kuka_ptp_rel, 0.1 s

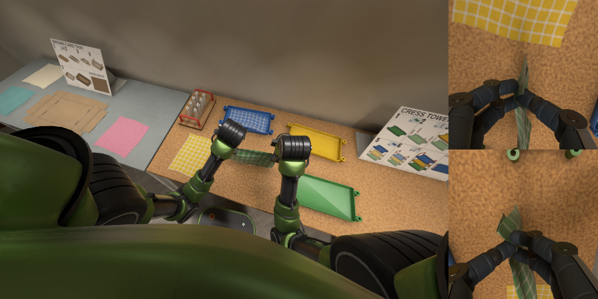R joints -17 -3 141 -13 -100 -166, 416 -145 160, 0 0 -100, -100 6 0, 0, tips 0 -17 142, 12 -6 143, -12 -6 143. L joints -32 4 133 -19 -100 -160, 426 45 157, 0 0 -100, 100 -4 0, 0, tips 0 1 143, 12 -14 143, -12 -10 147. Torso joints 638. Base. Camera 95 14 775, 45 10 -89, 22 -97 0

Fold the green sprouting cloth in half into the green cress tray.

R: PTP_REL {A1 -0.29, A2 1.48, A3 -0.75, A4 -0.22, A5 -0.76, A6 0.00}
L: PTP_REL {A1 1.13, A2 0.86, A3 -0.25, A4 0.50, A5 -0.38, A6 -0.66}
